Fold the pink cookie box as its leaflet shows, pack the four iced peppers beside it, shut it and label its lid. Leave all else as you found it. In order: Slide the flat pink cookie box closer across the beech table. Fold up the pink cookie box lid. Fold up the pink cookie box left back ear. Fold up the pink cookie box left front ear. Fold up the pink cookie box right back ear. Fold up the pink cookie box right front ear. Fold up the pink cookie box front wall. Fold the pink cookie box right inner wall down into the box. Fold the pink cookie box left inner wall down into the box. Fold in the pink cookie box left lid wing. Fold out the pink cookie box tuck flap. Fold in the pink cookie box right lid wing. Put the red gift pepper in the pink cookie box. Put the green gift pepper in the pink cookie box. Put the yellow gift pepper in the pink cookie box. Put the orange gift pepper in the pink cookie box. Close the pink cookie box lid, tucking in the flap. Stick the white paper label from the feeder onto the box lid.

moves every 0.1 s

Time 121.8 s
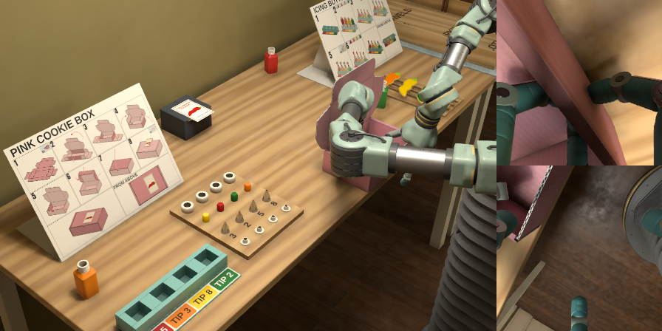C536 R603751605483597514574522437112t500437647i557533647m445532647e652660643 L566773622497600496437495422005t500516632i506494631m495494631e557709555

R504493516497518499500t500506500i496498500m503498500 L498500502t500502500i501499500m499499500
R500494517496522499500t500501500i496497500m503498500 Lt500503500i502499500m497499500
R499495518496523498500t500499500i496497500 L501499500t500504500i503498500m496498500
R499495518495524498500t500500499 Lt500508500i509495500m490495500
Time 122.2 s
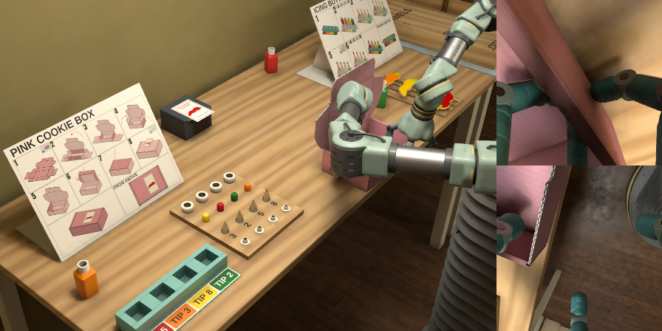C536 R603750610487598514560519422104t500440647i552530647m448530647e654660647 L566773622497600496437494422010t500519632i508493631m493493631e557709555

R499494517495523499500t500498500i499500500m500500499 Lt500514502i517492501m481491501
R499494518496523499500t500507500i489494500m511494500e505502509 Lt500510502m484493502
R499494517496523499500t500502500i499500500m501500500 Lt500505501i511495501
R499495518496524498500t500509500i490494500m510494500
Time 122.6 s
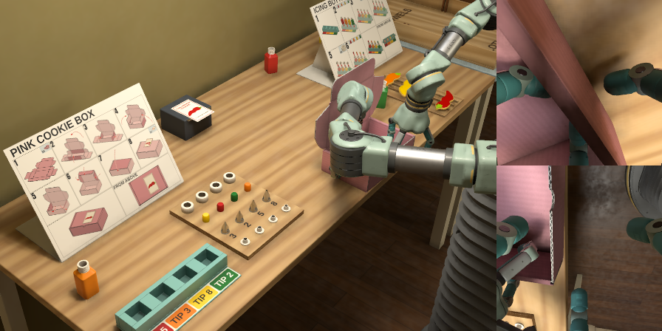C536 R602749615492599511537513408092t500444647i546527647m454526647e656661650 L566773622496600496437494422042t500531633i524486632m476485632e557709555

R499494518496524499500t500498500i504502500m496503500 L501497499
R500495518496523499500 Lm499500500
R500496518496523499500t500502500i498499500m502499500 L502496500
R500499518495524498500t500505500i496498500m503498500 L502495500
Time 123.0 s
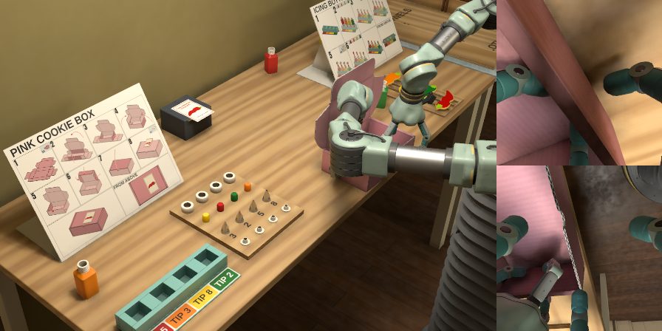C536 R601747622497600507508508401092t500445647i546527647m454527647e658662654 L566772622496600496437494422044t500531633i526485633m474485633e557709555

R499502519495524498500i496498500 L502493499501500499500
R499504519495524499500t500505500i497498500m503498500 L502492499
R499505519496524499500t500508499i489494498m511494498 L502491498502500499500
R499505519496524499500t500502500i498499500m502499500 L502491499
